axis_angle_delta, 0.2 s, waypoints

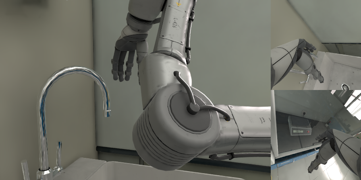R 453 -237 1263, 0 0 -100, 100 0 0, 104, tips 9 -10 133, 25 112 135, 7 113 135, -11 113 131. L 435 516 1184, 0 0 -100, -100 0 0, 104, tips 9 10 133, 25 -112 135, 6 -113 135, -11 -113 131. Camera -223 847 1267, 88 -45 -15, -45 -89 0

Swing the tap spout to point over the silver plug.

right position: -0.1 0.0 0.0
left position: 0.0 0.1 0.0
